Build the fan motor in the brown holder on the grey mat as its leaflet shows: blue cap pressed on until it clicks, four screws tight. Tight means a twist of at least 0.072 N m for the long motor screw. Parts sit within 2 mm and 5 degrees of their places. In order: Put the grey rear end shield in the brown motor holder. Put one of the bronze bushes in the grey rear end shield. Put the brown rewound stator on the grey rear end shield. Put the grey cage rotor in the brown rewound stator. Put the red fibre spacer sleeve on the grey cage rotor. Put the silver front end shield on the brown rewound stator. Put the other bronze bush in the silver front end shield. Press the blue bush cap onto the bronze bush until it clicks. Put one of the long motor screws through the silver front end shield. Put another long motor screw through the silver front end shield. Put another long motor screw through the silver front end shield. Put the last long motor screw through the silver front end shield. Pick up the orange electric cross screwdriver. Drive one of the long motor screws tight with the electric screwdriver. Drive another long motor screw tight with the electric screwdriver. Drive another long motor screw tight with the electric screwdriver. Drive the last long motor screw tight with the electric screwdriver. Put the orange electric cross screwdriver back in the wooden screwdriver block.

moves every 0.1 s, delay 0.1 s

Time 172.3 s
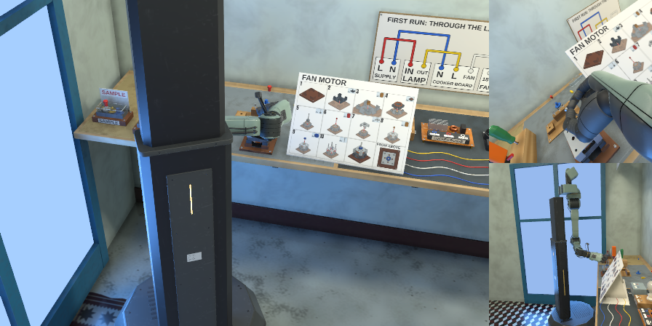C535 R520755696454538580587503549000t522546629i526562631m508554579r487551570e435725634

R501511493510506511500r500499501
R501512494511505511500
R501512495510505509500m500499501
R501512496508504508500
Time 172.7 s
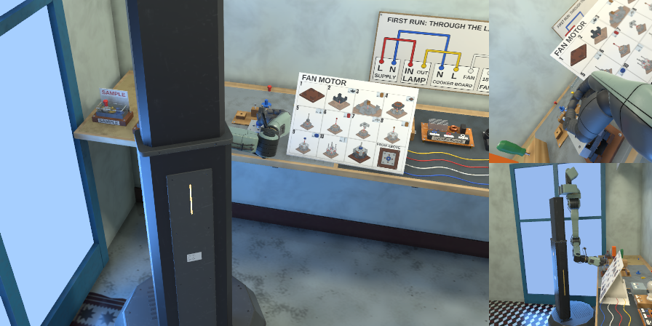C535 R520759693456515589590511542000t522546629i526562631m508554580r487550571e437725635

R500514498505502506500t500503499i500496498m500500499
R500514499502501503500t500504498i500496497m500501498r500501499
R500509500t501504498i501495497m500501497r500501498
Rt501505498
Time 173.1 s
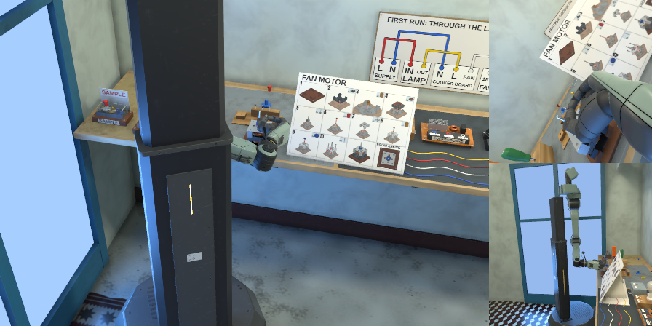C535 R521764692459504591590515540000t522546629i525562631m508553579r487550571e439725635

R500500500t501504498m500500498r500501498
Rt500502499i500497498
Rm500500501r500500501
R500502499m500499503r500499502
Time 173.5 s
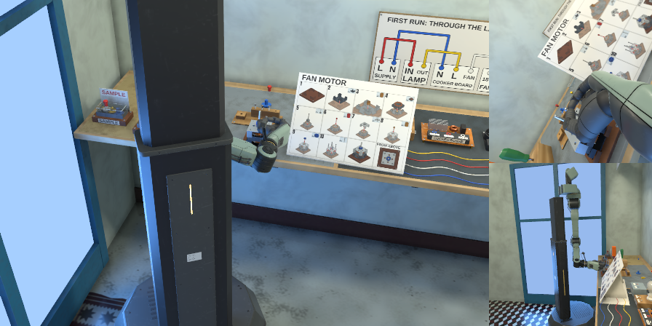C535 R521765692459504591591515540000t522546629i525562631m508554576r487552568e439725635

R500503499r500499503
R500503499m500500502
R499503499500501499500
hold
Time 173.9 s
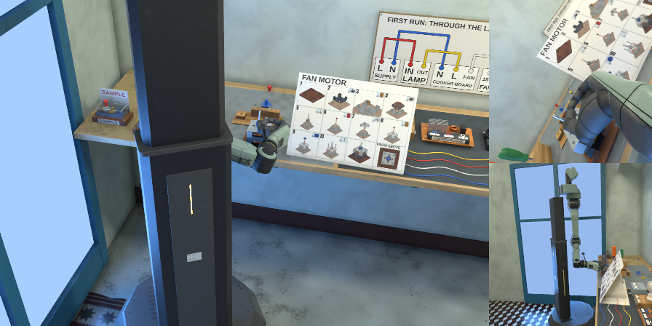C535 R521766692459504591591515540000t522546629i525562631m508553579r487551571e440726635

R500501500500500500500
hold
hold
hold
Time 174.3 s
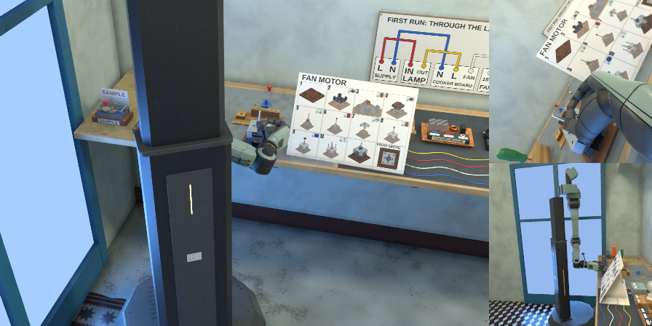C535 R521767691460504592591514539000t522546629i525562631m508553580r487551571e440726635

hold
R499501500
hold
R500501500
R500501500
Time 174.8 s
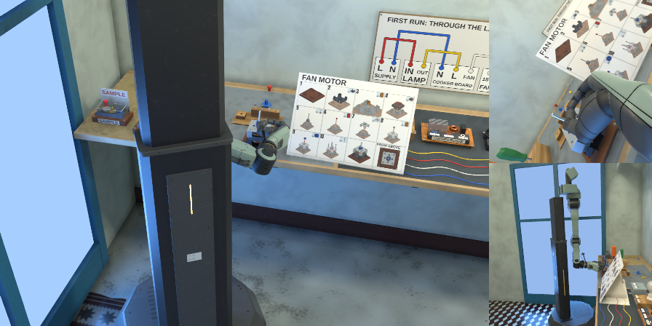C535 R521767691460504591591514539000t522546629i525562631m508553580r487551571e440726635

R500501500
R500501500
R500501500
R500501500
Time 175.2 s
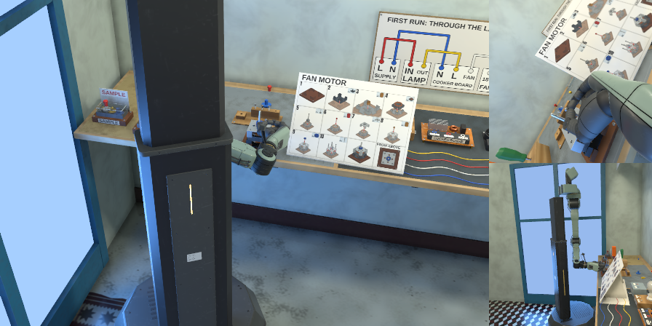C535 R521768691460504592591514539000t522546629i525562631m508553580r487551571e440726635

R500501500
R500501500
R500501500
R500501500
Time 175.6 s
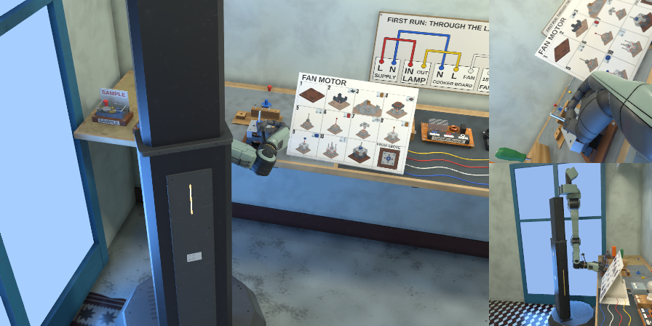C535 R521768691460504592591514539000t522546629i525562631m508553580r487551571e440726635

R500501500
R500502500
hold
R500501500
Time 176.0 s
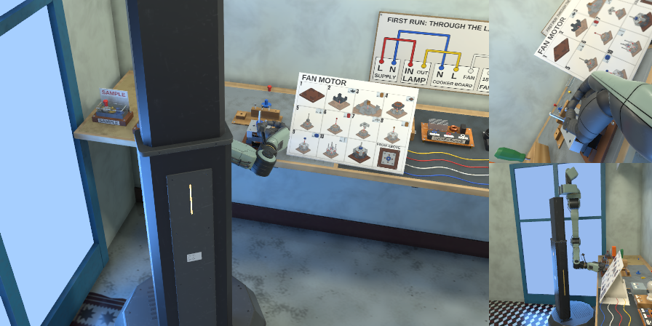C535 R521769691460504591591514539000t522546629i525562631m508553580r487551571e441726635

hold
R500501500
R500501500
R500501500
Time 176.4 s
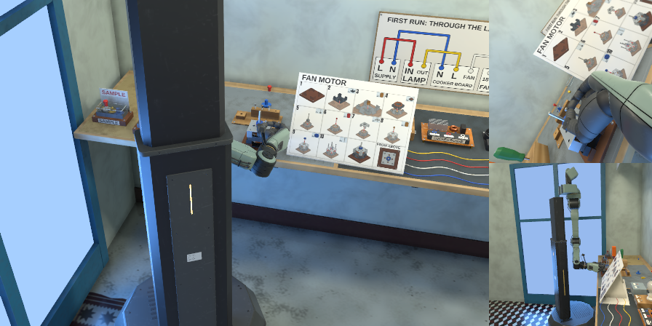C535 R521769691460504591591514539000t522546629i525562631m508553580r487551571e441726635

R500501500
R500501500
R500501500
R500501500
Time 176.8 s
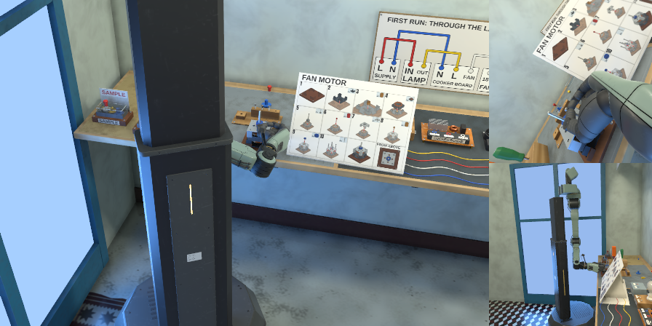C535 R521770691460504592591514539000t522546629i525562631m508553580r487551571e441726635

R500501500
R500501500
R500501500
R500501500
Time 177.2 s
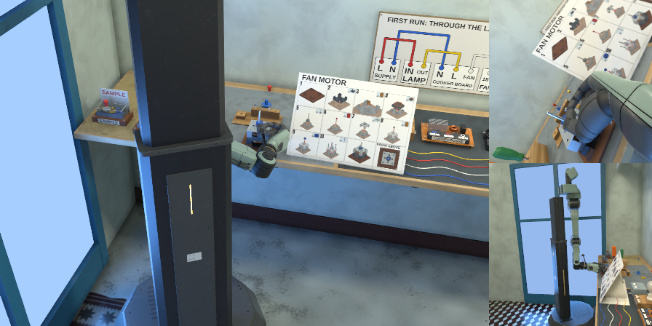C535 R521770691460504592591514539000t522546629i525562631m508553580r487551571e442726635

R500501500
R500501500
R500501500
R500501500
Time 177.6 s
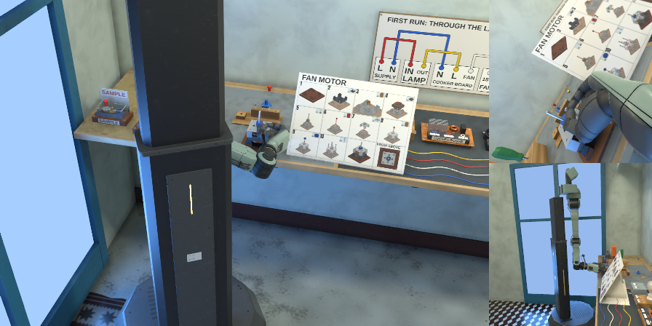C535 R521771691460504592591514539000t522546629i525562631m508553580r487551571e442726634

R500501500
R500501500
R500501500
R500501501
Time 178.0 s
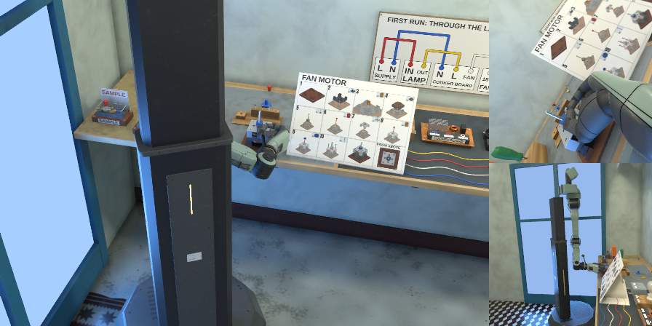C535 R521771691460504592591514539000t522546629i525562631m508553580r487551571e442726634

R500501501
R500501500
R500502500
hold
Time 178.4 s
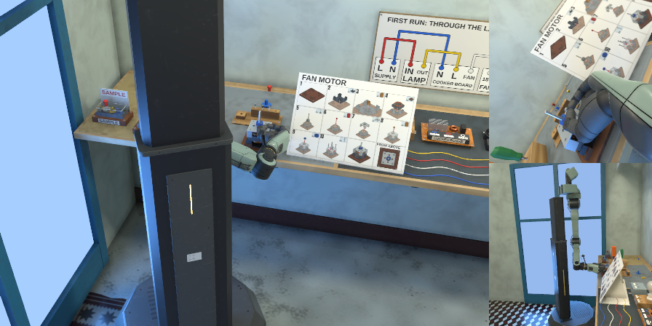C535 R521772691460504592591514539000t522546629i525562631m508553580r487551571e443726634

hold
R500501500
hold
R500501500
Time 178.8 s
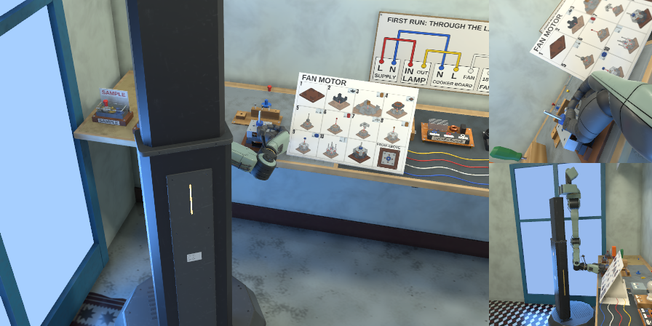C535 R521772691460504592591514539000t522546628i525562631m508553580r487551571e443726634

R500501501
R499501501
R499501500
R500501500
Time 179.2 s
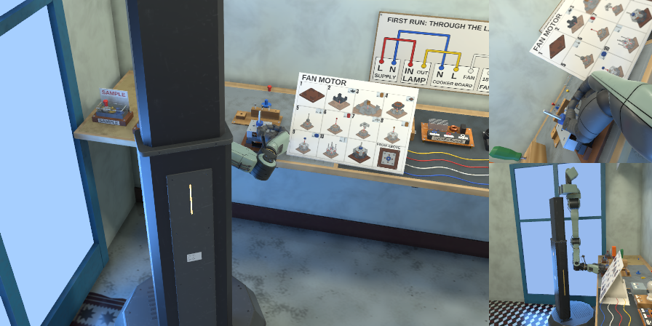C535 R521773691460504592591514539000t522546629i525562631m508553580r487551571e443726634

hold
R500501500
R500502500
hold
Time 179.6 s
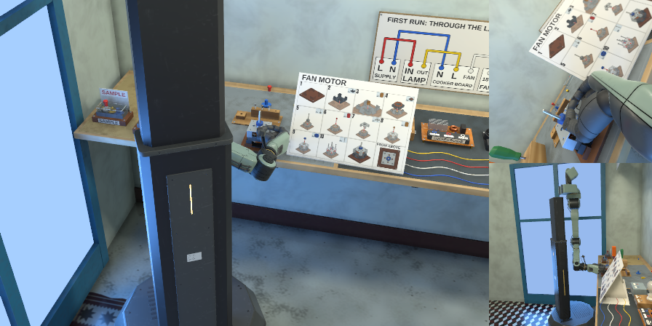C535 R521773691460504592591514539000t522546629i525562631m508553580r487551571e443726634

hold
R500501501
hold
R500501500
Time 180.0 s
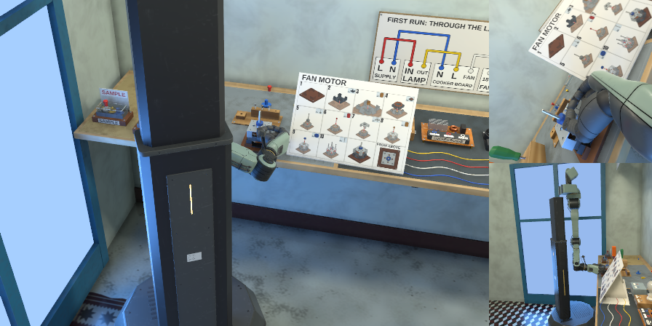C535 R521774691460504592591514539000t523545629i525562631m508553580r487551571e444726634

hold
hold
hold
R500501501
hold
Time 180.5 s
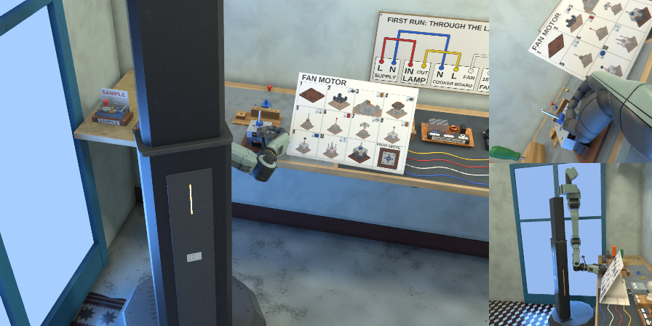C535 R521774691460504592591514539000t523545629i525562631m508553580r487551571e444726634

hold
hold
hold
R500501500
hold
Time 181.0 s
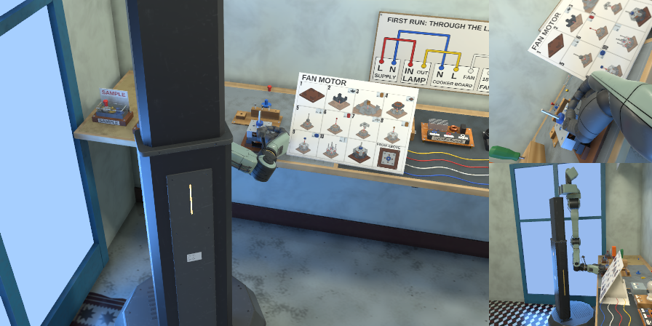C535 R521774691460504592591514539000t523545629i525562631m508553580r487551571e444726634

hold
hold
R500501501
hold
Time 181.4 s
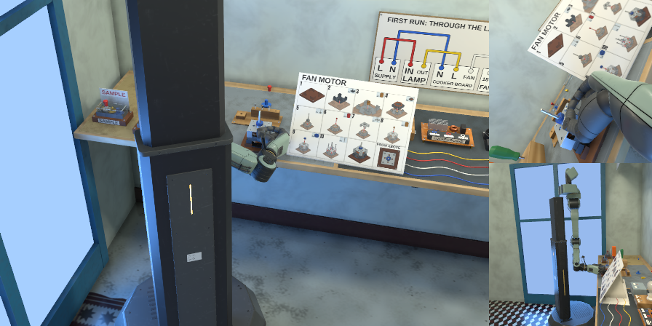C535 R521774691460504592591514539000t523545629i525562631m508553580r487551571e444726634

Rm500500501
hold
hold
R500501500t500504499i501496498m500500499r500500499
Rt500504498i501496497m500500498r500500498
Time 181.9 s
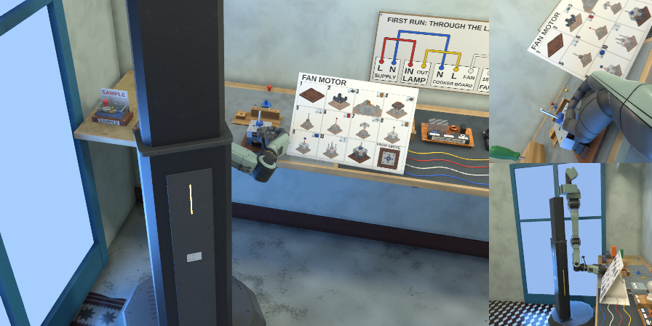C535 R521774691460504592591514539000t523545629i525562631m508553580r487551571e444726634

Rt500505498i501495497m500500497r500501497
Rt500506498m500501497
R500501501i501494497
hold
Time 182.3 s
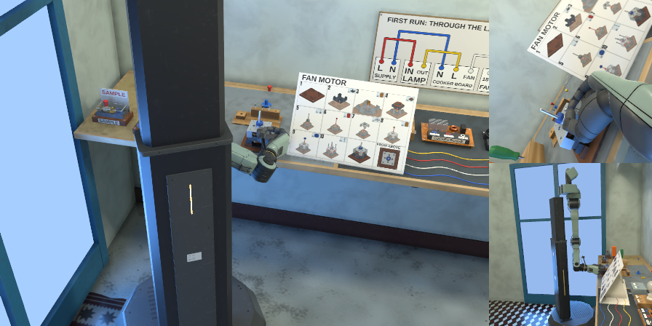C535 R521775691460504592591514539000t523545629i525562631m508553577r487551568e444726634

Ri501494496m500500499r500500499
hold
hold
R499501500
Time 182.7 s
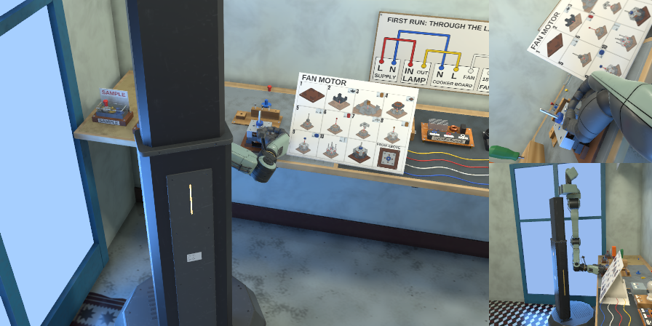C535 R521775691460504592591514539000t523545629i525562631m508554576r487551567e444726634

R499502500
R500502501
R500502501
R500502500
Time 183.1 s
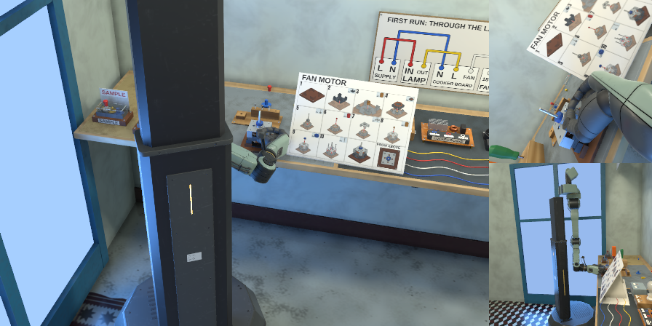C535 R521775691460504592591514539000t523545629i525562631m508554576r487551567e445726634

hold
hold
R500501501
R500502501499501500500
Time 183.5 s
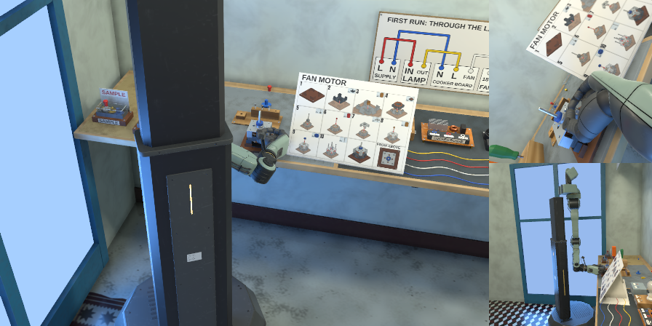C535 R521776691460504592591514539000t523545629i525562631m508554576r487551567e445726634

R500502500
hold
R500500501499500500500
R500500501
